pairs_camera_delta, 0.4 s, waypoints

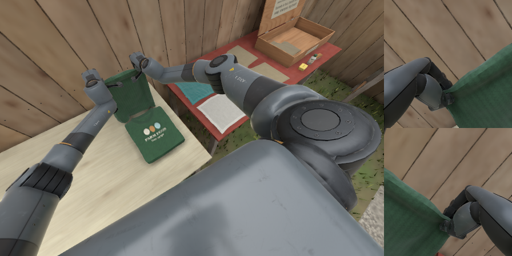R -305 -334 766, -33 3 94, -51 -85 -15, 3, tips 17 31 123, 24 51 125, 6 51 126, -13 48 121. L -469 -231 706, -34 3 94, 51 85 16, 2, tips 13 -31 123, 24 -49 124, 6 -51 127, -13 -49 122. Base. Camera 1650, 0 -49 -87

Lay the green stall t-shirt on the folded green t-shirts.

R: position x=+83 y=+111 z=-30 rotation rx=-3.0 ry=+1.7 rz=-1.2 grip=-3 thumb thumb_x=+4 thumb_y=+35 thumb_z=-15 index index_x=-2 index_y=-21 index_z=-10 middle middle_x=+0 middle_y=-13 middle_z=-7 ring ring_x=+0 ring_y=-1 ring_z=-1 | L: position x=+82 y=+110 z=-29 rotation rx=-2.6 ry=+2.0 rz=-0.5 grip=-2 thumb thumb_x=+8 thumb_y=-36 thumb_z=-15 index index_x=-2 index_y=+20 index_z=-10 middle middle_x=+0 middle_y=+14 middle_z=-8 ring ring_x=+0 ring_y=+2 ring_z=-1 | base forward=+0 left=+0 turn_left=+0.0
